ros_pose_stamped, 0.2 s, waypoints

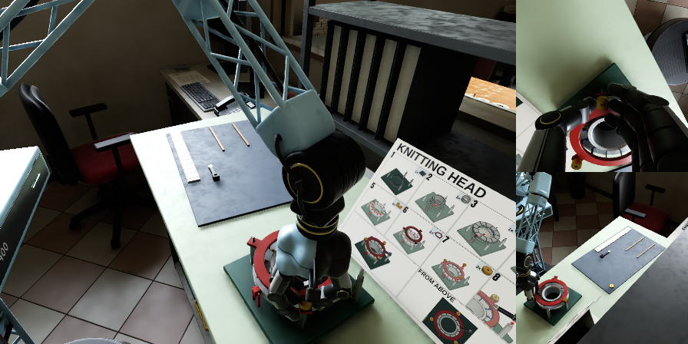R 656 -209 120, 1 0 -100, -89 46 -1, 20, tips 0 -21 176, 30 17 177, 0 22 178, -30 16 177. Base. Camera 476 -516 632, 23 79 -57, 96 -28 0
pose: {position: {x: 0.6565, y: -0.2089, z: 0.1198}, orientation: {x: -0.518, y: 0.856, z: -0.001, w: 0.004}}
gripper: {position: 0.0197}
thumb: {thumb_x: 0.0000, thumb_y: -0.0215, thumb_z: 0.1759}
index: {index_x: 0.0303, index_y: 0.0173, index_z: 0.1775}
middle: {middle_x: 0.0000, middle_y: 0.0215, middle_z: 0.1783}
ring: {ring_x: -0.0303, ring_y: 0.0163, ring_z: 0.1770}
base: {forward: 0.0000, left: 0.0000, turn_left: 0.000}

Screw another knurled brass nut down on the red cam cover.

pose: {position: {x: 0.6562, y: -0.2078, z: 0.1190}, orientation: {x: -0.515, y: 0.857, z: 0.001, w: 0.000}}
gripper: {position: 0.0043}
thumb: {thumb_x: 0.0000, thumb_y: -0.0174, thumb_z: 0.1746}
index: {index_x: 0.0303, index_y: 0.0178, index_z: 0.1774}
middle: {middle_x: 0.0000, middle_y: 0.0152, middle_z: 0.1768}
ring: {ring_x: -0.0303, ring_y: 0.0167, ring_z: 0.1770}
